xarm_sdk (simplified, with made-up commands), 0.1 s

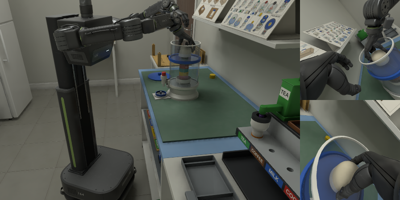R 541 220 285, 0 0 -100, 80 60 0, 74, tips 12 -3 105, 20 84 106, 5 83 105, -8 33 53, -18 33 48. L 483 378 393, 31 -20 -93, -78 50 -37, 48, tips 13 -9 104, 20 -69 105, 5 -70 105, -9 -34 56, -18 -33 50. Base. Camera 814 -1079 603, -32 84 -43, 94 35 -1
right.set_servo_cartesian([540.9, 220.3, 285.1, -179.8, -0.2, 126.6])
right.set_gripper_position(781)
right.move_thumb(12.2, -3.5, 105.1)
right.move_index(19.7, 83.7, 106.0)
right.move_middle(5.0, 82.5, 105.2)
right.move_ring(-7.7, 33.4, 52.5)
right.move_little(-17.7, 32.7, 47.5)
left.set_servo_cartesian([483.0, 377.8, 393.3, -158.2, -0.2, -122.7])
left.set_gripper_position(503)
left.move_thumb(12.7, -9.2, 104.4)
left.move_index(20.0, -69.2, 105.2)
left.move_middle(5.5, -69.7, 105.1)
left.move_ring(-8.6, -33.9, 55.6)
left.move_little(-18.1, -32.9, 50.0)
base.move(0.0, 0.0, 0.0)

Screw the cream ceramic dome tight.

right.set_servo_cartesian([541.3, 219.6, 285.0, -180.5, -0.1, 159.8])
right.set_gripper_position(763)
right.move_thumb(11.8, -2.3, 105.2)
right.move_index(20.4, 85.4, 105.1)
right.move_ring(-7.7, 33.4, 52.6)
right.move_little(-17.6, 32.7, 47.0)
left.set_servo_cartesian([482.7, 378.5, 393.2, -158.2, -0.1, -122.7])
left.set_gripper_position(506)
left.move_thumb(12.9, -8.8, 104.4)
left.move_index(20.1, -69.0, 105.2)
left.move_middle(5.5, -69.8, 105.1)
left.move_ring(-8.6, -33.8, 56.1)
left.move_little(-17.9, -32.9, 50.1)
